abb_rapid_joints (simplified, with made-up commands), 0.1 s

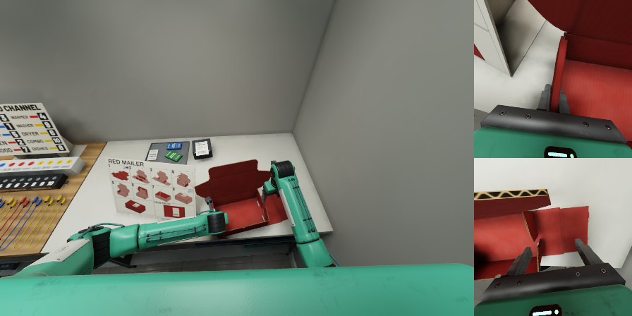R joints 11 3 -12 97 5 -107 -3, 514 -188 114, 0 0 -100, 26 -96 0, 90. L joints 31 27 -85 98 9 -79 92, 447 98 22, 41 13 -90, 20 -98 -5, 11. Torso joints 914. Base. Head -2 49. Camera 127 -1 852, 65 -2 -76, -3 -100 0
T_ROB_R: MoveAbsJ [10.6,2.8,-12.0,96.8,4.9,-106.6,-2.6], v10, fine, tool0;
T_ROB_R: g_MoveTo 90.4;
T_ROB_L: MoveAbsJ [31.5,26.8,-85.1,97.7,8.9,-79.1,92.3], v10, fine, tool0;
T_ROB_L: g_MoveTo 11.1;
Set_torso [914.1];
Set_base [0.0,0.0,0.0];
Set_head [-1.6,49.3];

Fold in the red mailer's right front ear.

T_ROB_R: MoveAbsJ [11.0,2.8,-11.9,96.4,5.0,-106.7,-2.6], v30, fine, tool0;
T_ROB_L: MoveAbsJ [30.9,25.2,-86.1,94.4,6.6,-79.8,93.5], v150, fine, tool0;
T_ROB_L: g_MoveTo 8.6;
Set_torso [912.5];
Set_base [0.0,-0.2,0.0];
Set_head [-1.4,49.3];
